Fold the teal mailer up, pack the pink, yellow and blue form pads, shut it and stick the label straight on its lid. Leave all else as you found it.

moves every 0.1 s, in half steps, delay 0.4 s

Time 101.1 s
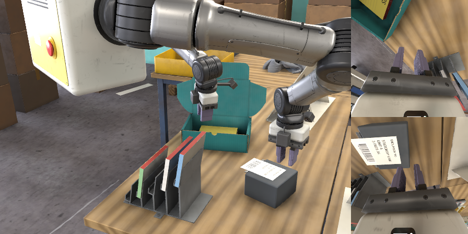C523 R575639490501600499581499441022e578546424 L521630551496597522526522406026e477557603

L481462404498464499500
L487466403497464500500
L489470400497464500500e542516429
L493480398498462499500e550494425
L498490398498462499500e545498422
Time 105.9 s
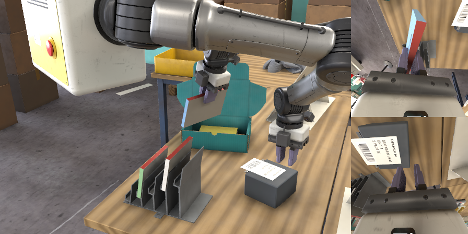C523 R575639490501600499581499441022e578546424 L522605527484594530553534423012e498542584

L520542597518534503500e474506531
L520542597518536505500
L521546595518534505500
L520548594518534505500
L519550591518534505500
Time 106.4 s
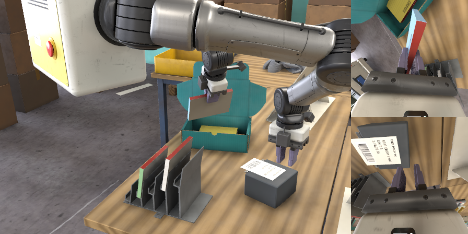C523 R575639490501600499581499441022e578546424 L527615554495588547526546415012e492539594

L520556587520536506500e481526513
L521562585520536506500e469554517
L514550564514526505500e466554518
L505524531506512502500
hold
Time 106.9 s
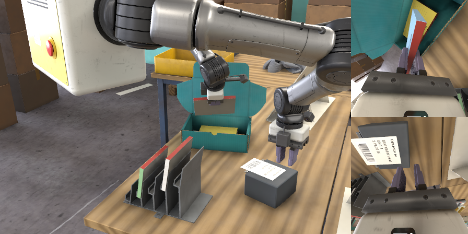C523 R575639490501600499581499441022e578546424 L533628579508579561496561421012e486542600

L502500497501500498500
hold
hold
L504524512503500500500
L506550523507500497500e492546490
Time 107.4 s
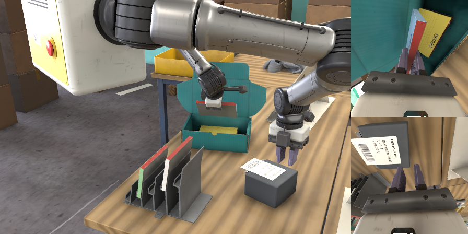C523 R575639490501600499581499441022e578546424 L535636590515574565483567428012e481551603

L504560525508500499500e488560486
L503552519506500499500
L505542513
L503534509
L499520504
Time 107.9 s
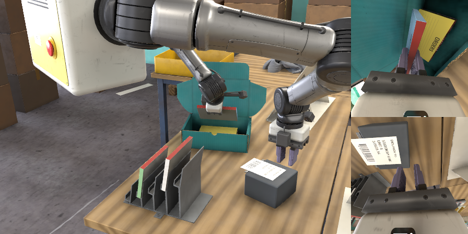C523 R575639490501600499581499441022e578546424 L536643593516572568483569430012e480555601

hold
hold
hold
L500500500500500500540
L500500500501500498540
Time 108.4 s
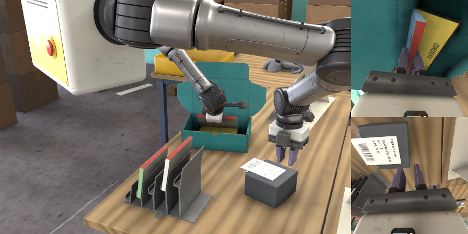C523 R575639490501600499581499441022e578545424 L537652596516571569483571431012e479564598

L500498500501500498540
L500498500502500501540
L500498500502500501540
L500500500500500500540
L500500500500500500540
L500500500500500500540
L500500500500500500540
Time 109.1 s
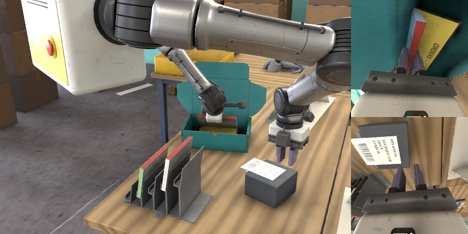C523 R575639490501600499581499441022e578545424 L537652596516570569484571432012e479564598

L500500500500500500533
hold
hold
hold
hold
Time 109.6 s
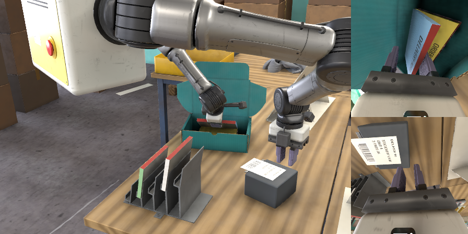C523 R575639490501600499581499441022e578545424 L537652596516570569484571431053e479564598

L502502501497500500500
L502508504492500501500
L501516506482500505500
L499524504474500506500
L498528499468500507500
L499532492465500508500
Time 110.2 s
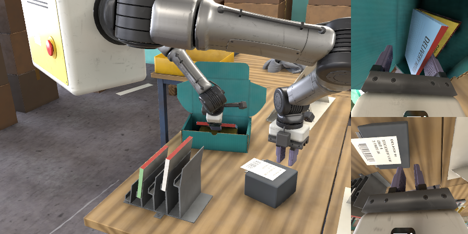C523 R575639490501600499581499441022e578545424 L537652596516571569483571431072e479564598

L496532488464500509500
L496530485464500509500
L497522483468500507500
L499514484472500505500e495502504
L496492485478500504500
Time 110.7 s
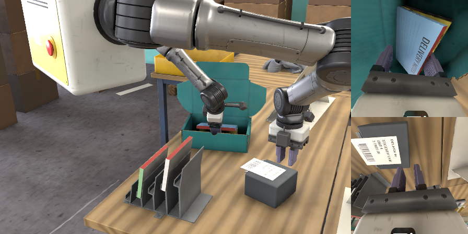C523 R575639490501600499581499441022e578545424 L537658596512586550480551417072e476566600

L496456485
L495430482
L497422481
L496440485
L497472493
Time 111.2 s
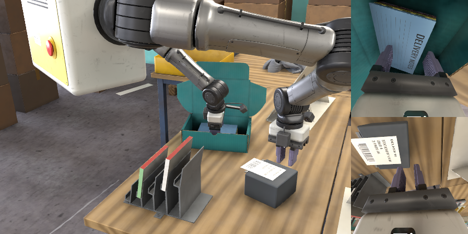C523 R575639490501600499581499441022e578546424 L536663591506597525478526406072e473567602

hold
hold
hold
R490464500509484501500 L470476477499502502494e490480515
R480428501518466503500 L440454453497504500500e475466529
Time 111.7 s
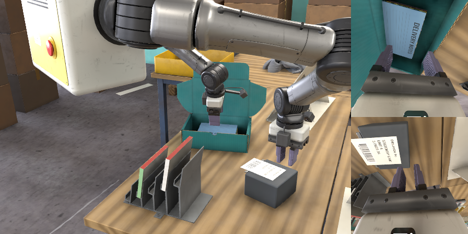C523 R575639490501600499581499441022e578546424 L535647588506597524478525406072e471558608

R474410502522460503500 L426444441497506500500e467464533
R474418502521462505500 L423448442496506502500e469472527
R484448501512476504500 L423448442496504502500
R494482501504490501500 L422448441496504502494
L422448441498506503500
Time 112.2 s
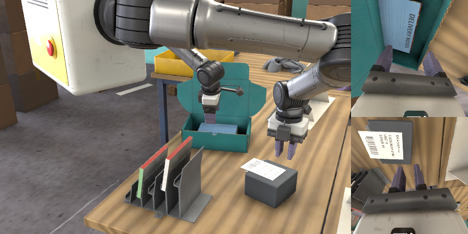C523 R573632490500600506587503451022e578541419 L529643583506597523476524406072e468555611

L427452444498504503494
L456470465498502503500e494490505
L485488487499502502494e502492501
Le503496500
L500500500500500500494
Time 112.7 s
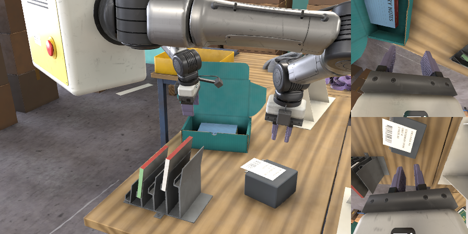C523 R569621490496599515594509468022e576536411 L509629567506598520471521407060e461549617

hold
L500500500500500500494
hold
L500500500500500500494
B503502506
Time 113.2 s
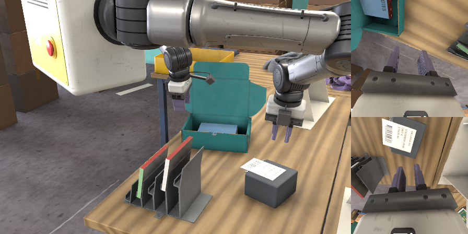C523 R570621490496599515594509468022e576536411 L503625563505598519470520407042e460547617

L500500500500500500494 B510505519
B519510537
B526514552
B532515562
B536515568
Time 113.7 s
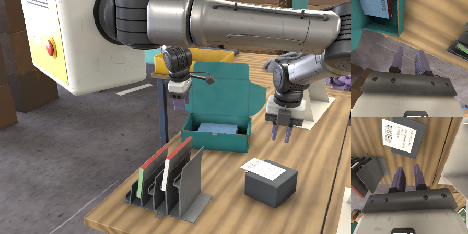C523 R570621491496599515595509469022e577536412 L503625563505598519470520407030e459547618

B536514568
L499500501 B534511562
B528507552
B520504538
B511502521
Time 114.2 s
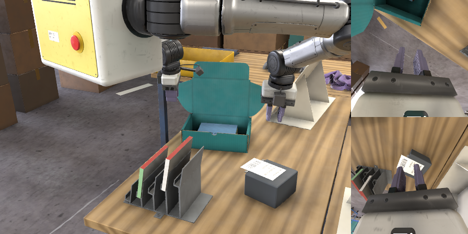C523 R573621528493599514599509487022e595536453 L493625587501598520488520403024e440548632

hold
hold
hold
hold
hold
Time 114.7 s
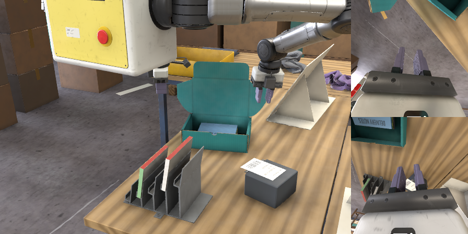C523 R571621561491599513600509504022e606536490 L483625605498598520505520402024e423548640

hold
hold
R517494525509480506500 L522474519493512500500
R534488550517462510500 L546450536487522499500
R542482561521454513500 L562444552483526497500
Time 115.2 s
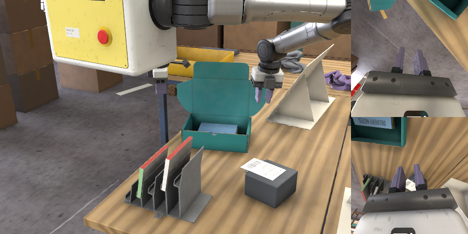C523 R571621560491599513600509504022e606536489 L483625604498598520505520402024e424548640

R539484558522454514500 L560458553482526498500
R537486555522452514500 L556486557479526502500
R536488556523452513500 L550510556481526504500
R534490557525452512500 L532516536487516502500
R530494555525454512500 L511506512496506501500
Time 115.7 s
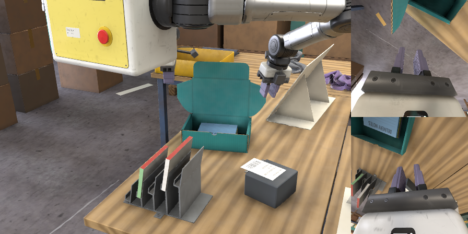C523 R578618570479596520594514531022e606536490 L493616612501599510490511401024e424541641

R526498555522454511500e488530549
R522502557522454511500
R518504558522452511500
R511512551522452511500
R500518543522452511500
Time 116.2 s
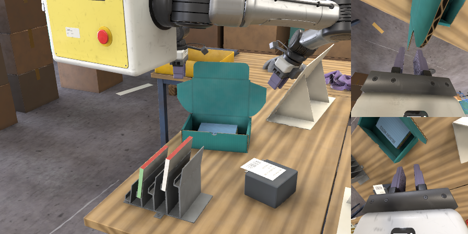C523 R587616585458587526571514569022e604543496 L501617621500600499476499403024e427540641

R495520535520456511500
R495512521513472508500
hold
hold
hold
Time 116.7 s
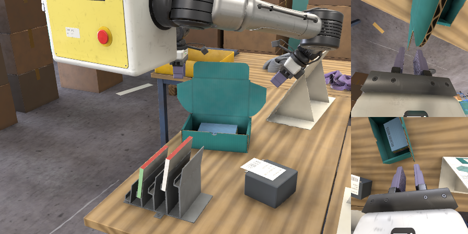C523 R589618598438576519533503594022e597553514 L501617621500600499476499403024e427540641

hold
hold
hold
L499502498
hold
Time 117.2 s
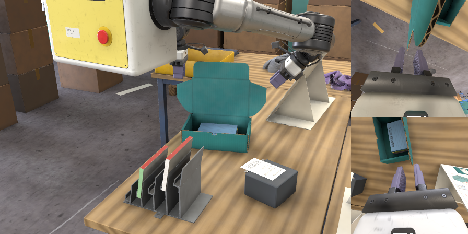C523 R589619600435574517526501597022e594557519 L501617621500600499476499403024e427540641

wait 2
R488514503 L500516500
R477528506500498500500 L500534500e508514497
R470534509498496501500 L498544501e509518496
R472532509 L499544503
R472532509499498498500 L501542502500502500500
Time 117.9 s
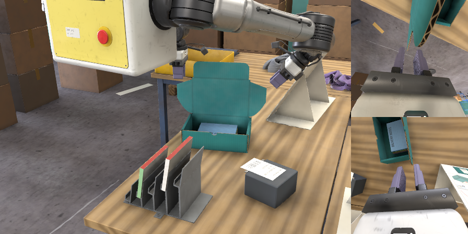C523 R589619600435574517526500597022e594557519 L501617621500600499476499403024e427541641

R473532506499498498500e489512515 L500540500498502501500
R483518504e495504513 L500524500
L501508502
R501500502500500500500
R500500500
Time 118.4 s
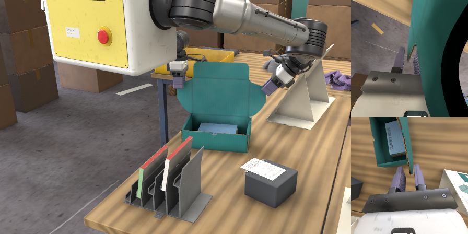C523 R581628602435574514523501597022e591561523 L501628621500600499475499403024e429546640

R498500501500500500494 L500500500500500500494
hold
hold
R500500500
L500500500500500500494
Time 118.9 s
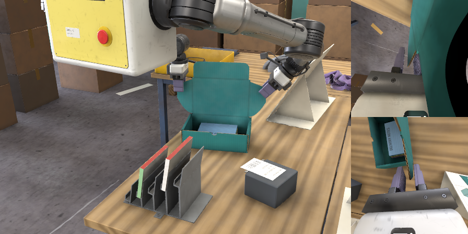C523 R580630602435574514523502597022e590562524 L501631622499600498475498403024e430548639

R500500500500500500494
L500500500500500500496
R500500500500500500497
L500500500500500500497
R500500500500500500497
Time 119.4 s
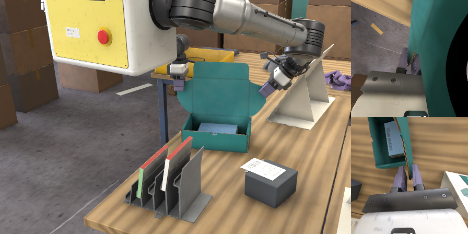C523 R580630602435575514523502597012e590562524 L501631622499600498475498403012e430548639

hold
hold
R499500498498502501500 L499500498500498500500
R498500494498514501500 L498500494500484500500
R498500487500530500504 L498500487500470500500
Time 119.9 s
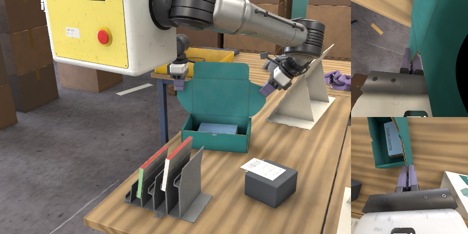C523 R580630603435575514523501597002e590562524 L501631622499600499475498403002e430548639

R494500480500544500500 L501498480500456500500
R491500477498552501500 L500498476498448501500
R487500477498556501500e532478430 L502498474498444501500e502508496
R485500479500558500500 L505498475498442501500e508508497
R482500481499558498500 L509498474498440501500e509510496
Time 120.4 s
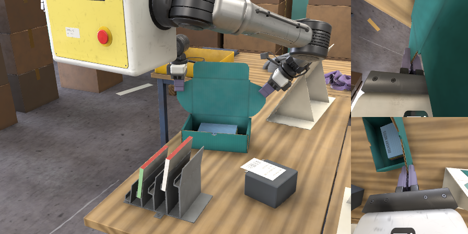C523 R580630601438575524537501593002e593561519 L501631620499600499490499401002e430549639

R482500484497556499500 L510500476498442501500
R484500487498542501500 L509498484501456502500
R490502492500526500500 L508500490501472502500
R492502496500520500500 L505500494498478501500
R493502497499520498500e502456528 L504500492498480501500
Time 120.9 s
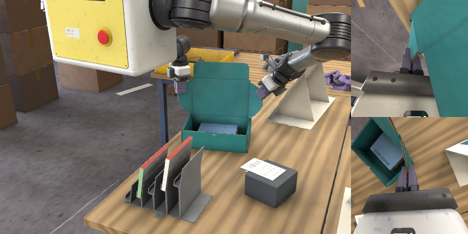C523 R576629596459575551579501562002e600555502 L502630613500600498541499409002e431551638

R489502495498518501500 L504500492500482500500
R488502493498518501500e500508493 L504500492500482500500
R484504494500522500500e500550457 L505500489501476502500
R483504492503528501500 L508500487503470501500
R483504492504532499500 L510502483504468499500
